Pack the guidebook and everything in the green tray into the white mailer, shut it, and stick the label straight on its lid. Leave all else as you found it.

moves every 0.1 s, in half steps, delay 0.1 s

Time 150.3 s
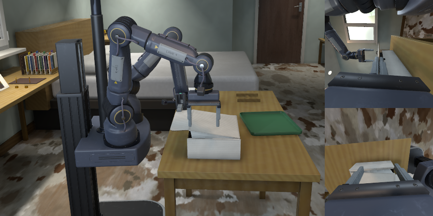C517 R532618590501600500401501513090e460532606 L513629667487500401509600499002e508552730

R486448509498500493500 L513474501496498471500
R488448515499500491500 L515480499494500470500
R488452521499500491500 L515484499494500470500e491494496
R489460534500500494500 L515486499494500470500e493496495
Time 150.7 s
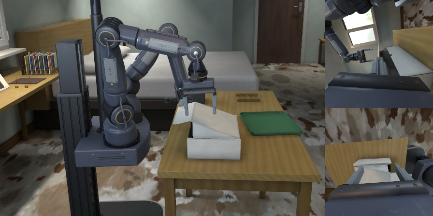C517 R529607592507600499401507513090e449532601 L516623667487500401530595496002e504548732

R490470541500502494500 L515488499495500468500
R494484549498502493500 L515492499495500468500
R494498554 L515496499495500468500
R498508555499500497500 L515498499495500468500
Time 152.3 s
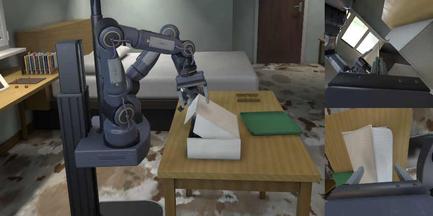C517 R528614632517598498402518514090e450532603 L526622666487500401579561490002e505549732

hold
hold
R498498499
R498500499499500497500
R502504501498500495500
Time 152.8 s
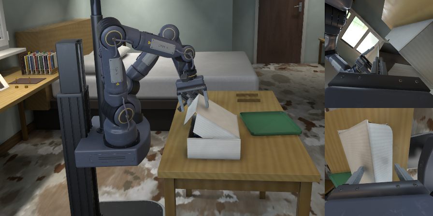C517 R528616632518598498403518514090e451532603 L526622666487500401579561490002e505549732

R507506503499500491500
R508508501500500489500
R506508500498500489500 L497498501499500497517
R504506501
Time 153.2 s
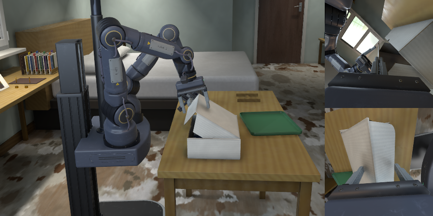C517 R530618632523597497404523513090e450532602 L526622666487500401579561490002e505549732

hold
hold
hold
hold
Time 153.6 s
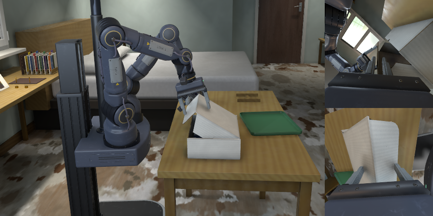C517 R530619633525597496404526513091e450532602 L525622666487500401579560489019e505549732

hold
hold
L499496530e497496507
L501492558
L516490570507502498500
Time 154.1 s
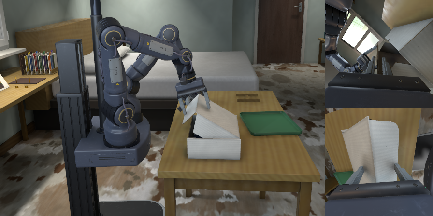C517 R530619632525597496404525513091e450532602 L526621670487500401579560490019e505549734

L529490563515506495500
L543486538525510490500
L550484509530512488500
L552480494531512486500
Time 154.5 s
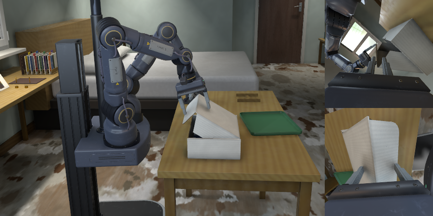C517 R530619633525597496404525513091e450532602 L533619680483513402582557493019e500545736

L553480495534512485500e484486470
L553480497534512485500e490492466
L553482495533512487500
L552486488531510486500
